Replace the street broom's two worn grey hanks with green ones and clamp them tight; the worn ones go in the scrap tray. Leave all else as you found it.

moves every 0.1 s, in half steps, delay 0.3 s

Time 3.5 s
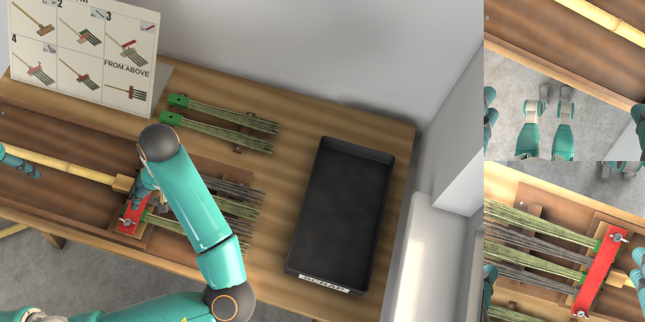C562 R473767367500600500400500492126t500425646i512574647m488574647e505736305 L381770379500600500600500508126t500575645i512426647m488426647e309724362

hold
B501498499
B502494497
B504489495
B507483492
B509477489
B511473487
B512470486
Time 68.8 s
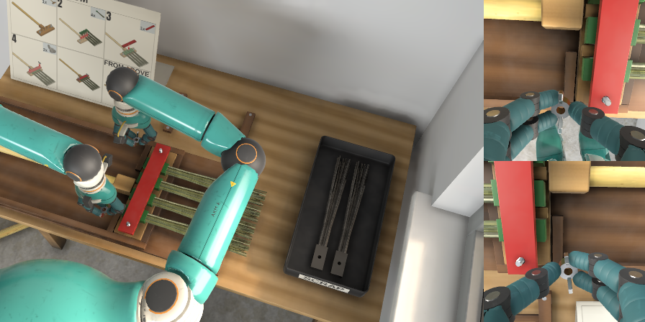C562 R456795418500600500404500528008t500488645i512512646m488516647e518751379 L440795367499600500595501470009t500513645i512488646m488486646e370733394

L500500500
hold
R502502501 L503502500
R508506499e510492493 L508506499
R517510497e518500488 L514512498
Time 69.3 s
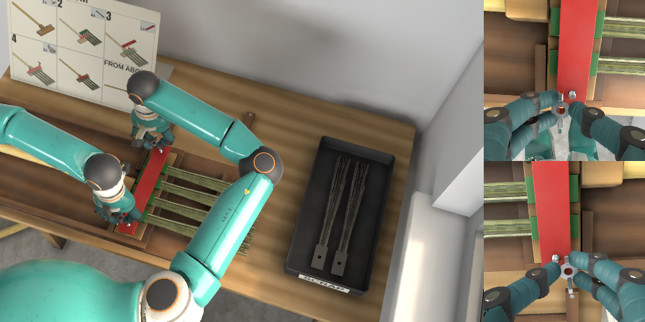C562 R459796417500600500404500529008t500488645i512512646m488516647e521751377 L443795366500600500595500470009t500513645i512488646m488486646e374733394

R518512496e518502488 L516514499
R515514496t500508497i500496499m500491497e513506492 L513514499
R507510497 L504512501
R500510500 L500510500
R499508502 L500510500
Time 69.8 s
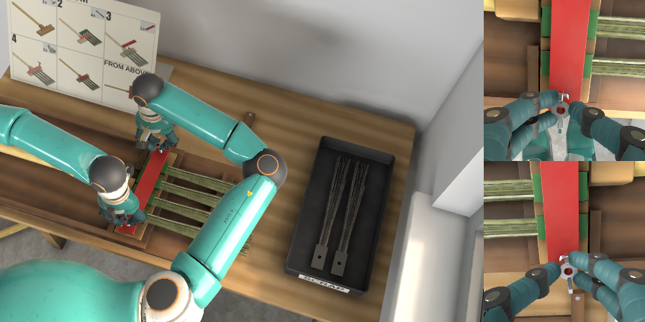C562 R463798416500600500404500529008t500488645i512512646m488516647e524751375 L446797365500600500595500470009t500513645i512488646m488486646e377735394

R500510500 L500510500
hold
hold
hold
R500502500500542500500 L498502499500540500500
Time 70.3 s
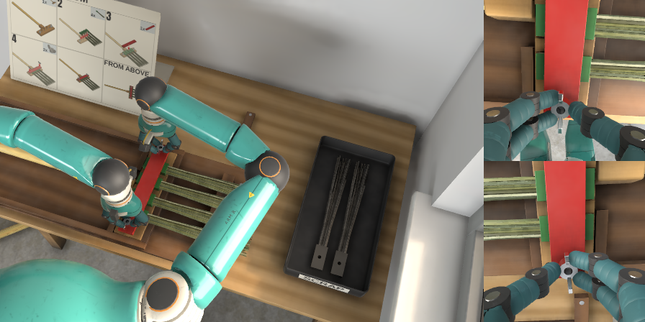C562 R463801416500600500404500529009t500488645i512512646m488516647e524752375 L446800366500600500595500470009t500513645i512488646m488486646e377736394

R500502500500582500500 L500502497500580500500
R500502500500596500500 L500502497500596500500
R500502500500598500500t500509496i500495498m500489496 L498502499500598500500e500512503
R500502500500598500500t500511496i500494498m500488496 L498502499500598500500
R500502500500598500500t500512495i500493497m500487495 L498502499500598500500
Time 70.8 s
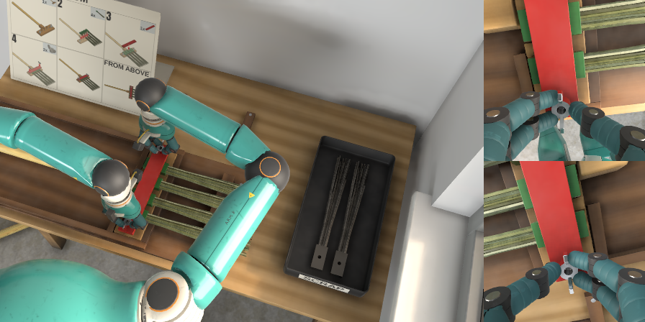C562 R463801416500600500422500563008t500488645i512512646m488516647e524752375 L446800365500600500578500438009t500513645i512487646m488487646e377739395

R502502501497600500500e501490498 L500502500498600499500t500493497i500506498m500506498
R502502501497594500500 L500502500500592500500t500491497i500507498m500507498
R503502500500558500500i500494498 L500502500500558500500t500490496i500508497m500508497
Lt500488495i500509496m500509497
R506502499500504500500
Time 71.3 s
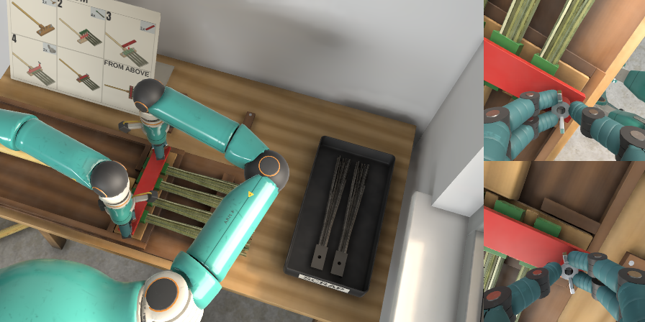C562 R462801416500600500509500600007t500489645i512511646m488515646e524750375 L446800365501600500491500400009t500513645i512487646m488487646e377744396

hold
Rt500509496i500495498m500491496 L502502501t500491497i500507498m500507498
R504502501t500503499i500498499m500497499 Lt500497499i500502499m500502499
R505502503t500499500i500501500m500501500 L502502504t500501500i500499500m500499500
R504502508t500498500i500502500m500502500 L500502507t500502500i500498500m500498500
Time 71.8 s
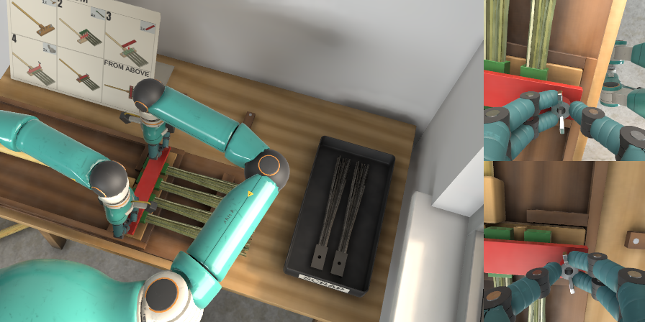C562 R462801416499600500518500598007t500489645i512511646m488515646e524750375 L446800365500600500482500402009t500513645i512488646m488487646e377744396

R503500510t500497500i500504500m500503500 L499500512t500503500i500496500m500497500
R502500511t500497499i500505500m500505500 L500500514t500503499i500495500m500495500
R501500513t500487499i500514500m500512500 L501498513t500513499i500487500m500487500
R500498514t500478498i500518500m500517500 L499496512t500520499i500483501m500483501
R498496513t500478498m500512500 L498496513t500520499
R497496510t500489500i500509501 L497496510t500509500
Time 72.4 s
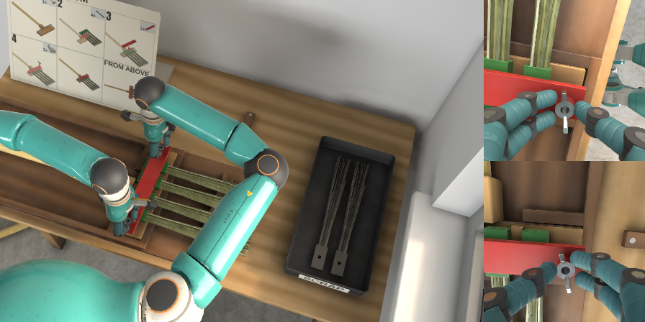C562 R462801417500600500518500598018t500482646i512515646m488519646e523750376 L446800367500600500482500402020t500520646i512483646m488483646e376744396

R495496511t500499501 L496496509t500500501m500497500
R480498518500494500500t500504501 L483496517500494500500t500496501
R467500528500488500500i500501500 L471500531500488500500
R478500541500484500500 L480500542500486500500
R502500548500484500500 L502502548499486502500
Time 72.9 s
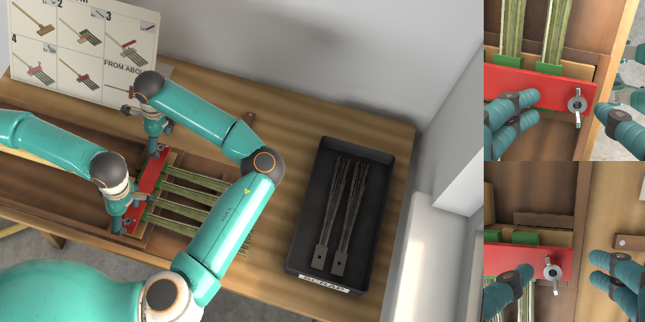C562 R461800421500600500518500598052t500463645i512532647m488533646e520750378 L445799370500600500482500402052t500536645i512468647m488467647e373744396

R528500540501486498500t500502500 L526502539499486502500
R542502520501486498500t500503500 L543502519502486501500t500496499
R546502494502486501500t500504500 L546500491503484500500
R541502470502484501500t500504500 L539500469501484498500t500496499e539484491
R519502452500484500500 L517500453501484498500e522486494
